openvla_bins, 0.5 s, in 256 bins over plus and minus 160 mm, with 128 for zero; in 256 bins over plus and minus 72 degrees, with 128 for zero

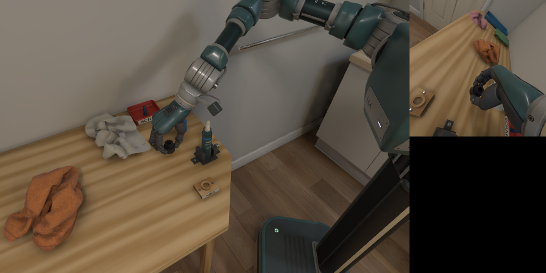R -100 28 746, -4 71 70, -87 31 -37, 24, tips 15 28 124, 23 66 125, 5 68 125, -10 42 56, -22 41 52. Base. Camera 1469, 4 -71 -71

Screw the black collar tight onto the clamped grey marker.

195 65 122 129 122 121 23 128 128 128 128 128 128 128 128 128 128 128 128 128 128 128 128 128 128
